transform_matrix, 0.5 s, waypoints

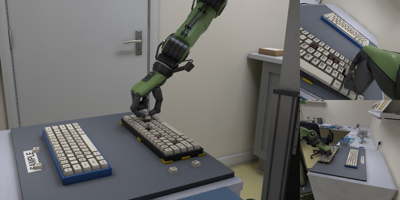R 283 -388 47, -1 -1 -100, 90 -43 0, 4, tips 18 33 107, 18 59 108, 7 44 68, -10 41 61. Base. Camera 994 188 364, -75 -60 -28, -62 78 1
matrix: 0.428 0.904 -0.007 0.283 0.904 -0.428 -0.005 -0.388 -0.008 -0.004 -1.000 0.047; gripper: 0.004; thumb: 0.018 0.033 0.107; index: 0.018 0.059 0.108; middle: 0.007 0.044 0.068; ring: -0.010 0.041 0.061
base: 0.000 0.000 0.000

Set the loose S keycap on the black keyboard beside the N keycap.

matrix: 0.428 0.904 -0.008 0.284 0.904 -0.428 -0.007 -0.388 -0.010 -0.004 -1.000 0.045; gripper: 0.000; thumb: 0.017 0.035 0.105; index: 0.019 0.055 0.107
base: 0.000 0.000 0.003
